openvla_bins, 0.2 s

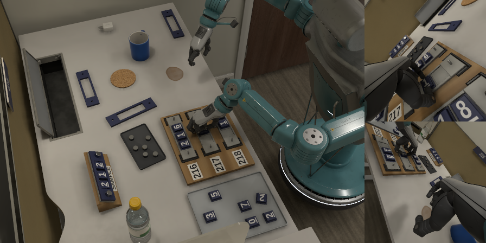R 64 -232 1622, 0 61 79, -65 60 -47, 35, tips 15 12 111, 15 82 112, 6 44 74. L 72 34 1503, 0 62 79, 95 -26 20, 15, tips 17 -26 106, 17 -67 108, 6 -45 63. Base. Camera 1228, 0 -62 -79

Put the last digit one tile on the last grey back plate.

128 128 128 128 128 128 94 128 128 128 128 128 128 128 128 128 128 129 129 128 128 128 0 128 128 128 128 128 128 128 128 128 128 128 128
